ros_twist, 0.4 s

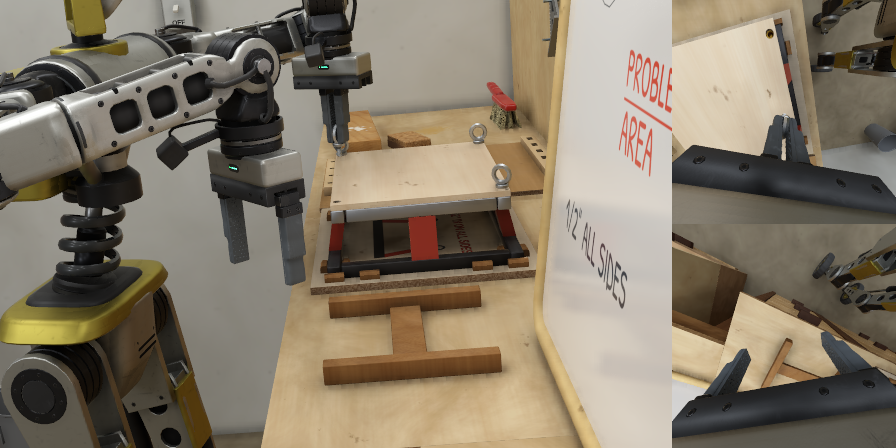R 360 -301 163, 0 0 -100, -77 64 0, 99. L 326 195 193, 0 1 -100, -97 25 1, 7. Base. Camera 694 -1250 492, -25 93 -28, 97 23 -10

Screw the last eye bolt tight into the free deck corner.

right_twist: {linear: {x: 0.000, y: 0.000, z: 0.000}, angular: {x: 0.00, y: 0.00, z: 0.00}}
right_gripper: {position: 0.099}
left_twist: {linear: {x: 0.032, y: -0.223, z: -0.035}, angular: {x: 0.00, y: -0.01, z: -0.15}}
left_gripper: {position: 0.000}
cmd_vel: {linear: {x: 0.000, y: 0.000}, angular: {z: 0.000}}
